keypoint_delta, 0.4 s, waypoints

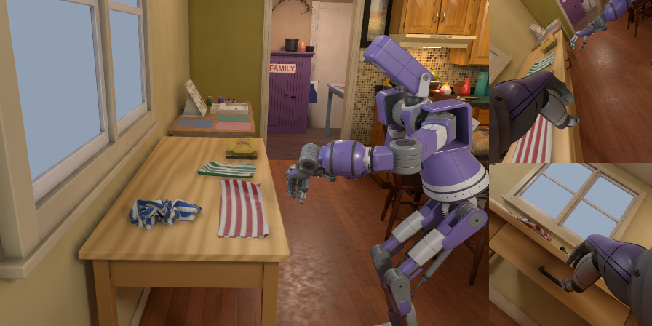R 251 680 1884, -76 62 -17, -60 -78 -19, 33, tips 15 23 124, 21 71 126, 4 71 125, -12 71 122. L 218 567 1388, -1 100 4, 20 5 -98, 30, tips 15 -24 124, 21 -70 125, 4 -69 125, -13 -70 121. Base. Camera 1450, 1 30 95, 100 -2 0

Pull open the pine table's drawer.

R504547466463465527481462546t500501500i500499500m500499500r500500500 L500500500499500504501500496t500500500i500500500m500501500r500500500 B500500500
